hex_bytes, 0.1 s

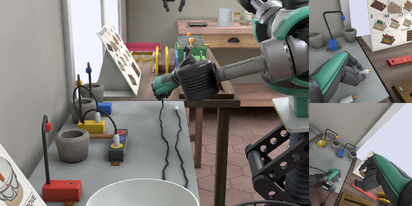R 68 125 1510, 0 100 0, -99 0 10, 15, tips 15 26 125, 15 69 126, 7 43 74, -10 40 66, -21 39 60. L 29 452 1513, 2 80 60, 100 2 -7, 2, tips 16 -34 124, 16 -59 126, 7 -44 64, -9 -41 58, -22 -41 52. Base. Camera 1343, 0 30 95, 100 1 0

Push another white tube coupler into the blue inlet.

800800800800800800D7B8008008008008008008008008008008008008008008008367DA78A81176588EFFF8008008008008008008008008007F47EA7FC800800800800800800
